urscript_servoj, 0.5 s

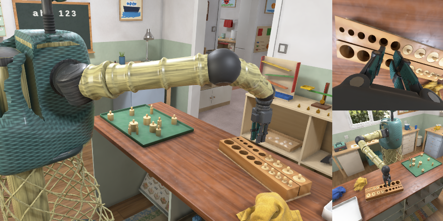R joints 113 54 44 81 -72 -67 30, 806 -521 144, 0 -1 -100, -21 -98 1, 24. Torso joints 695. Base. Camera -284 -1191 727, 57 74 -36, 80 -60 3
servoj([1.9760, 0.9340, 0.7680, 1.4196, -1.2500, -1.1693, 0.5297])
rq_move(200)
set_torso([0.695])
set_base([0.000, 0.000, 0.0000])

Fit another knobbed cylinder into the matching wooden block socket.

servoj([1.9848, 0.8315, 0.7790, 1.5585, -1.2549, -1.1312, 0.7486])
set_base([0.000, 0.000, -0.0005])
